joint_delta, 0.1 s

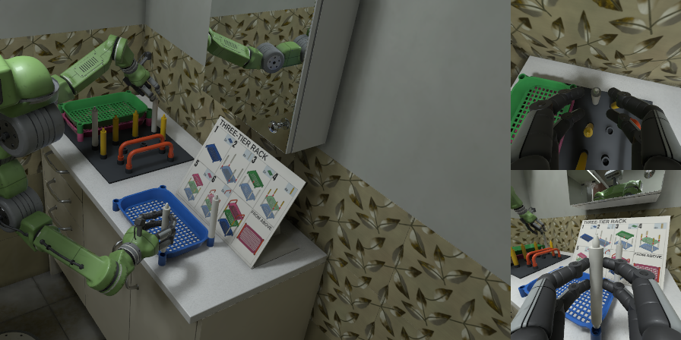R joints 83 -51 58 81 131 -120 39, 355 -366 160, 97 25 0, 25 -97 1, 13, tips 19 -13 146, 18 15 146, -18 15 146, -18 -14 146. L joints -2 33 36 45 153 92 -117, 791 176 198, 61 -2 -79, -3 -100 0, 34, tips 19 25 147, 18 -25 147, -18 -25 147, -18 25 147. Torso joints 744. Base. Camera -521 -1215 1142, 70 47 -54, 62 -77 14

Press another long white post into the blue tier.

R501500497499500498497487t500526486i500461475m500462475r500536478 L500500500500500500500499t500500500i500501500m500500500r500500500 B500500500
